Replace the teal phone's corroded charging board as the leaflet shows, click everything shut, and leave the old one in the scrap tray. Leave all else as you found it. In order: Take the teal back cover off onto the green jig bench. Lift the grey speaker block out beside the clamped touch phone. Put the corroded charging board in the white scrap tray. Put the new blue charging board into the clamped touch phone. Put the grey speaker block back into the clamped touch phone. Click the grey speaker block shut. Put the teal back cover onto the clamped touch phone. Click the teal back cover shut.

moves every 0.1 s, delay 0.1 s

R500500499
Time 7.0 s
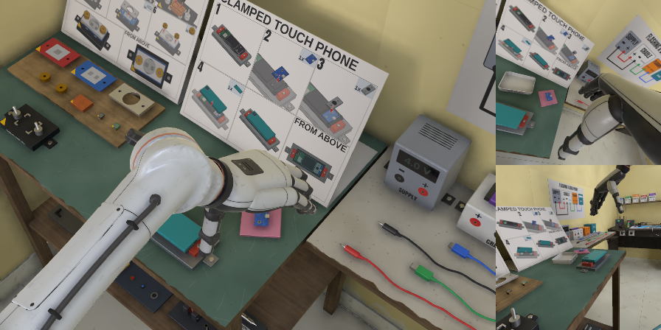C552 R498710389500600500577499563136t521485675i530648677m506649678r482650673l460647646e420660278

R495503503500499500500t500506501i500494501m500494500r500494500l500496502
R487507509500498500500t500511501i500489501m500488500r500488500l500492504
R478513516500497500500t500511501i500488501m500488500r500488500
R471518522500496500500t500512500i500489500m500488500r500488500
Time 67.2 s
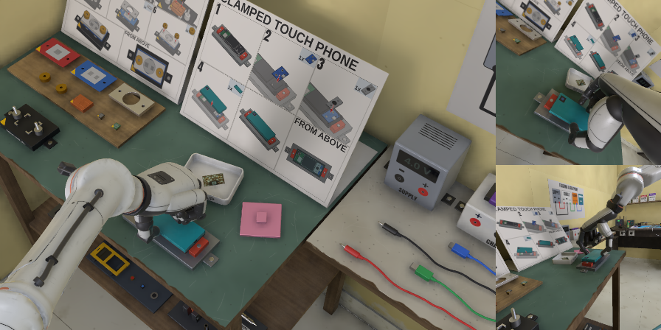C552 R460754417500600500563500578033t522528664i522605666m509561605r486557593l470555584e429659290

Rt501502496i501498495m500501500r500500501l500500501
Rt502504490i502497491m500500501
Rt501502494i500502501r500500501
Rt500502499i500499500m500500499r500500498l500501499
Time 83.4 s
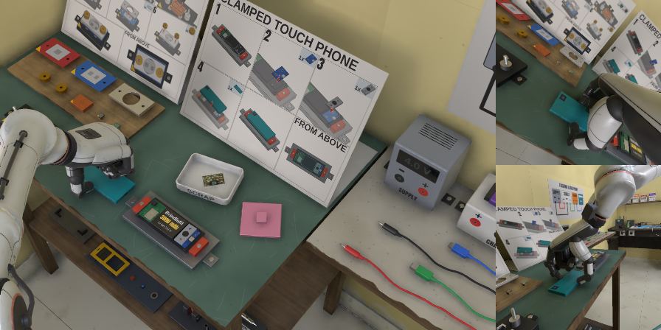C552 R422761448500600500561500579031t523530657i523603658m509562606r486557593l470556585e423665322

Rm500500496r500501497l500500497
Rt500503500i501495498m500500496r500501496l500500496
Rt500503498m500500496l501501497
Rm500500497r500500498l501501498
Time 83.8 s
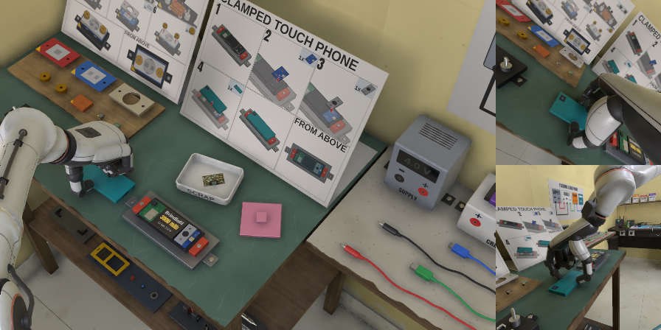C552 R422760448500600500561500579029t523531659i523602662m509562602r486558591l470556582e423665322

Ri500497499
R500500499m500500499r500500498l500500499
R500499499m500500499r500501498l500500499
R500498499i500497499m500500498l500500499
R500496499l500500499
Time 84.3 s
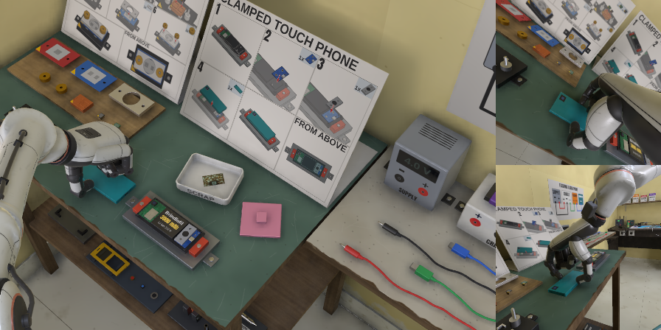C552 R422761448500600500561500579029t522531658i523601659m509562599r486558588l470557580e423665322

R500491499t500504499m500500498r500500498l500500499
R500483499i501496499m500500497r500501497l501501498
R503474497t501505498m500501496r499501497l501501497
R508464493t501506498i501495498m500500496r499501496l501501497
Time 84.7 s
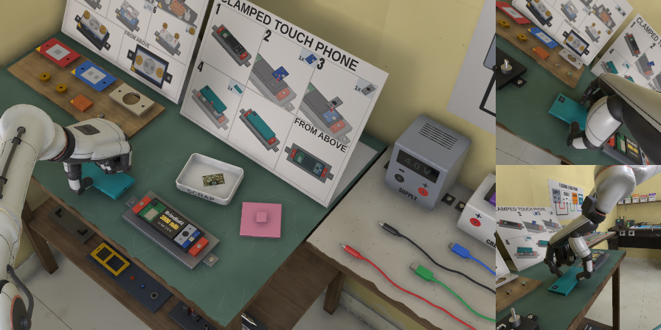C552 R422757448500600500562500579029t522531658i523601659m509562596r486559586l469557578e423665321

R518468484501500501500m500501496l500501497
R530483474501501502500t500505499m500501497r500501497l500501497
R539495467501501502500m500501497r500502497
R541499464502501502500
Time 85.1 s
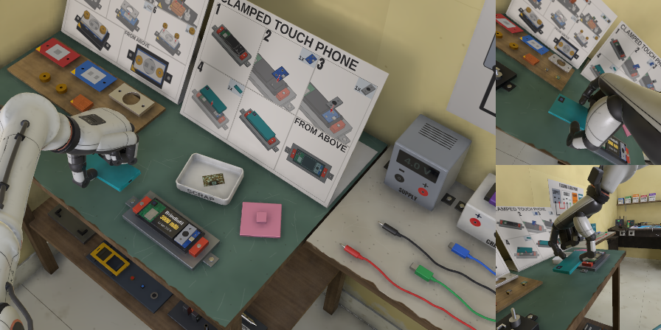C552 R430746442499600501562500579030t523531658i523601659m509563591r486559581l469559574e426662312

R540499464502501502500
R540499465501501502500
R540499466501501502500i500496499l500501499
R537499468501501502500
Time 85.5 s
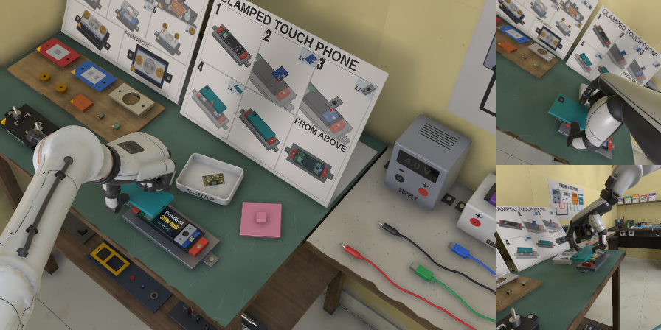C552 R447746427495600504563500578030t523531658i523601659m509564589r486561580l469559573e429659295

R529502474
R518509484
R508511493
R503509497
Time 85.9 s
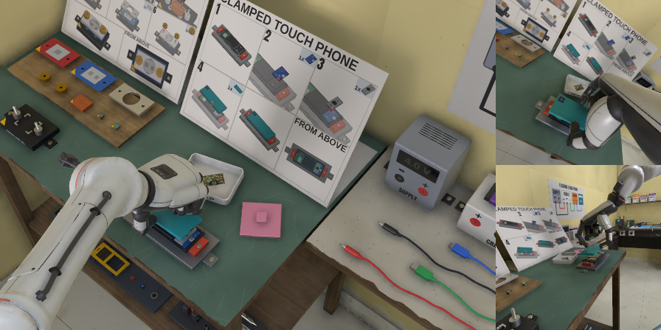C552 R460747417493600506563500578030t523531658i523601659m509564589r486561579l468560572e428659286

R501504499
hold
hold
hold
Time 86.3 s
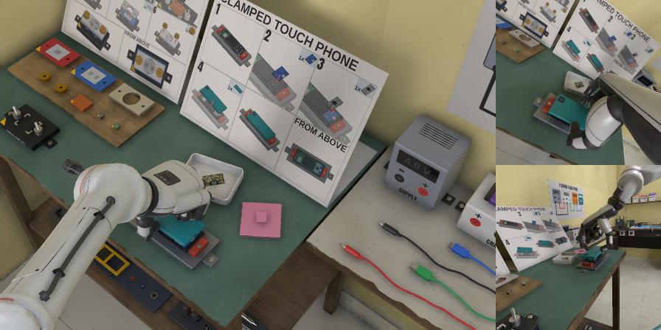C552 R460750417493600505563500577030t523531658i523601659m509564589r486561579l468560572e428659287

hold
hold
R500502498502500502500
R501504498504500503500
R502505498504500503500
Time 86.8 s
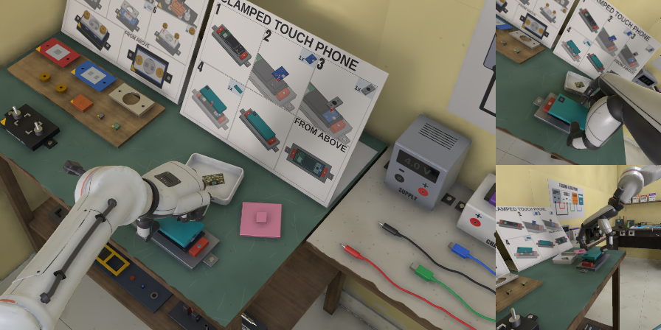C552 R460751417492600506563500578030t523531658i523602659m509564589r486561579l468560572e428659287

R501504498503500502500
R500504498
R500503499
R500503499
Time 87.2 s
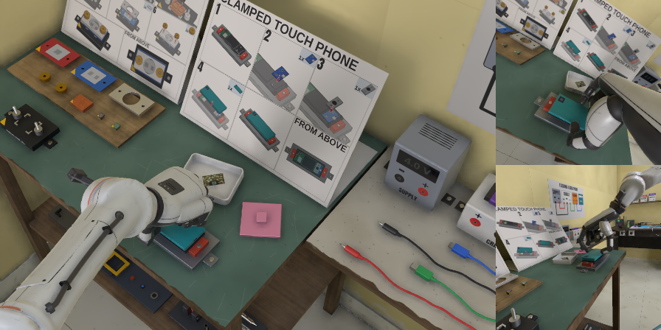C552 R460753416489599510563499578030t523531658i523602659m509564589r486561579l468560572e427659285

R500503499
R500502499
R500502500
hold
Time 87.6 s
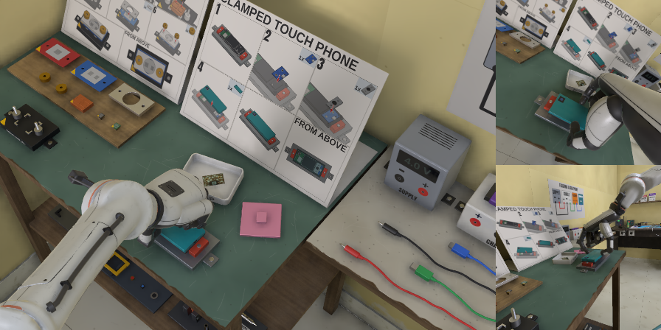C552 R460754416489599510563499577030t523531658i523602659m509564589r486561579l468560572e427659286

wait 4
R501500499t500503499i500498499
Rt500501500i500499500
R500499499t499499502i499501502
R500498499t497499502i499502504
R500497499498500498500t498498504i499503505
R500495499496500496500t497498505i499502505
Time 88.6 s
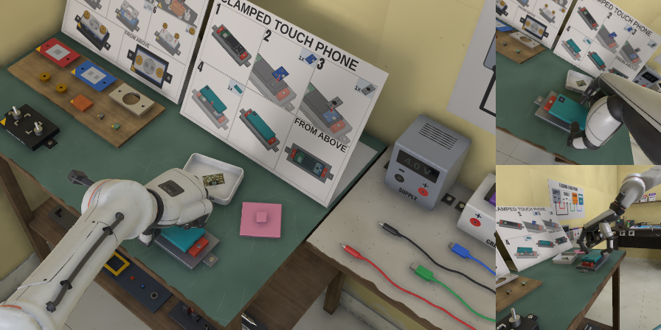C552 R460754416489599510563499577031t521531659i522603661m509564589r486561579l468560572e427659286

R499494500495500494500t499499503i500501502m500500502r500499501l500499501
R499494500494500494500t500499502m500499508r500498506l501498505
R499496500495500495500t501498501i500501500m500499508r500498505l501497507
R500497500497500497500t502498500m500500509r500498509l502496506
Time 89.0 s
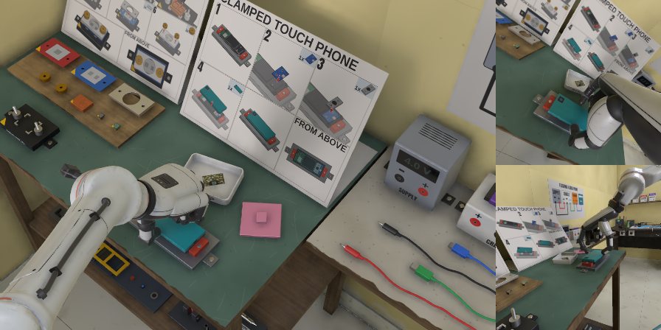C552 R460752416497600503563499577034t520529664i522605665m509563592r486560581l468559574e428659288

Rm500500508l501498505
Rm500499507r500499507l501499504
Rr500500503
Rr500500503l501500502
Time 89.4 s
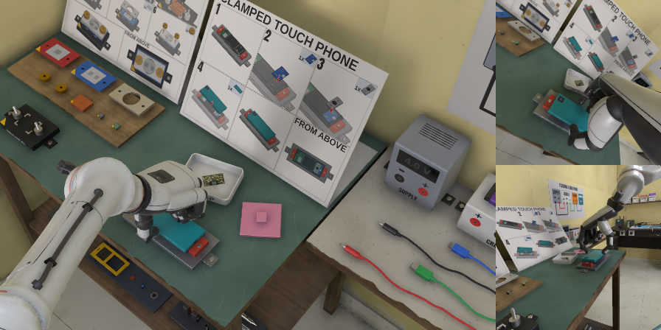C552 R460752416500600500563500577036t522527664i522606665m509562604r486557591l470555582e428659289

Rl500500502
hold
Rt501503496i501498495
R500500499t502505491i502492491
R500501499i501496492
R501501499t501503496i501496497
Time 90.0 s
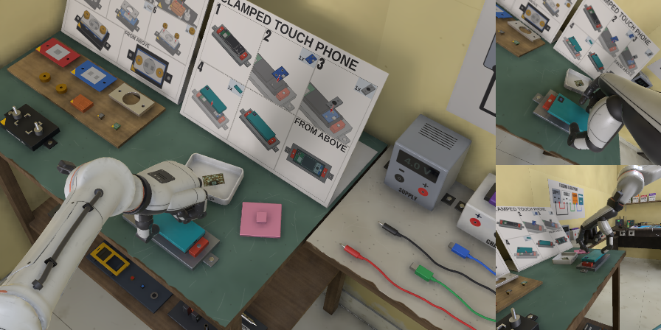C552 R460752416500600500563500577030t523530659i523602660m509562605r486557594l469555584e428659289

R501502499t500503499i500497499
R500502499
R500503499t500502500i500498500
R500503499t500503500
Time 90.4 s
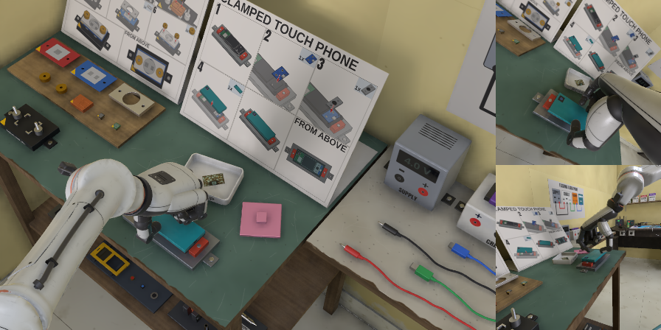C552 R460753416500600500563500578024t523534655i524597656m509562605r486557594l469555584e428659289

R500504499i500498500r500500499
R500505499i500499500r500499500
R501507499t501500500i500501500
R501509498r500500501
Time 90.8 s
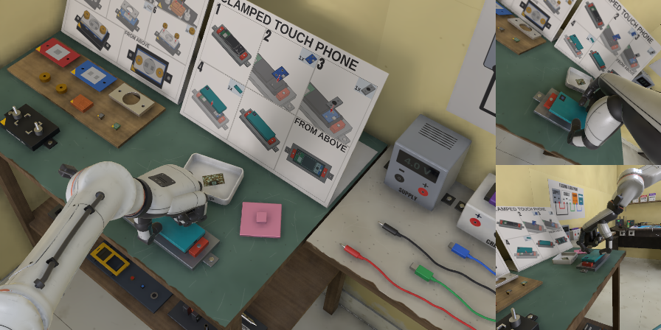C552 R460754416500600500563500577021t523537655i524596656m509562605r486557593l469555584e428659290

R500512498
R500515498
R500516498i499502503
R500516498i499503503
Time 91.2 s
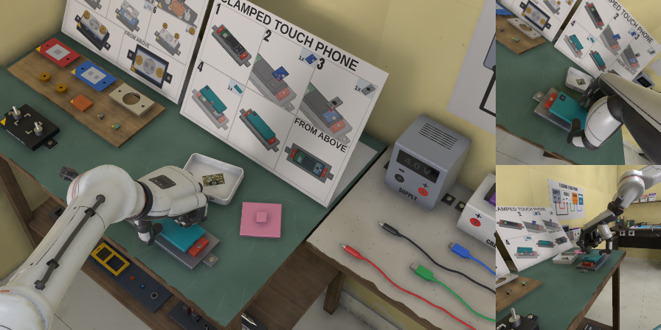C552 R460755416500600502563499578020t523537653i524595654m509562605r486557594l469555585e428659290

Rt500502501i499502502r500500499
Rt501504501i500499502m500500497r500501496l501501497
R500516498t501506501i500497501m500499495r500500496l501501496
Rt501507501i500496501r500500496
Rt501507500m500500495r500500496l501501496
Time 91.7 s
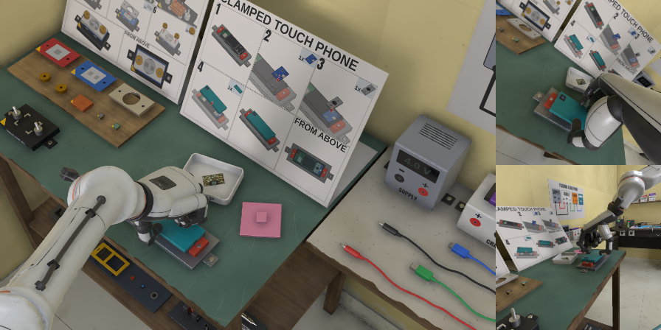C552 R460755416500600502563499577020t523536652i524595653m509561602r486558591l470556582e429659290

R500515498i500497501m500500496l501500498
R500509499t500503503i499501504m500500499r500500499
R500502499t500496508i499505506m500500505r500500503l500500502
R499496499t499489511i498509509m500501508r500498504l500499502
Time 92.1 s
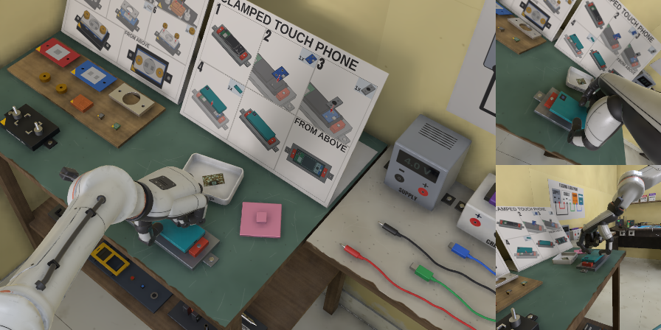C552 R460755416499600501563499577016t523539652i525593653m509561597r486557587l470556579e429659290

R499492499t501486510i498511508r500500503l500499502
R500493499t501486507i497513508r500500503l500500503
R500496499t501488504i498509505l500500503
Rt497498501i499503502r499501502
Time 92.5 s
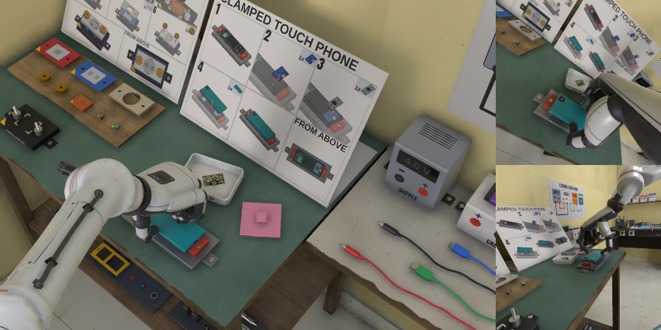C552 R460753416500600500563500577035t524527664i522604664m509562605r486557592l470555582e428659290

R500499499t497502499i500498499l500500502
R500502499t497504499
R500503499t500502499
R501504499
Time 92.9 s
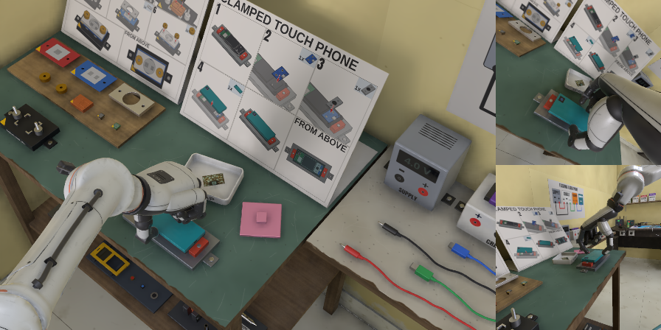C552 R460752416500600500563500578037t521526664i521606665m509562605r486557594l469556585e428659289

R501503499
hold
R500500499
hold
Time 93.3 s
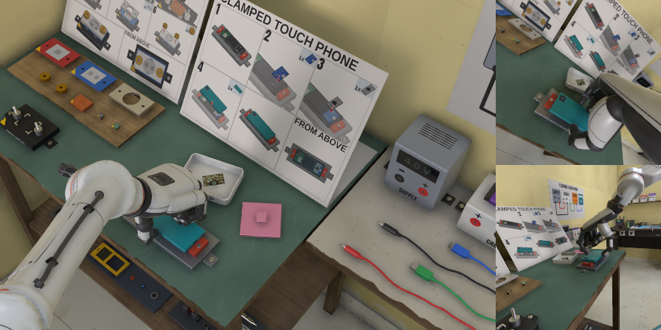C552 R460754416500600500563500578036t521527664i521606665m509562605r486557594l469556585e428659290

hold
Rt502505491i502495491
hold
Rt501504493i501496494
Rt499499502i500500501l501500500
Rt500501502i501497499m500500498r500500498l501500498
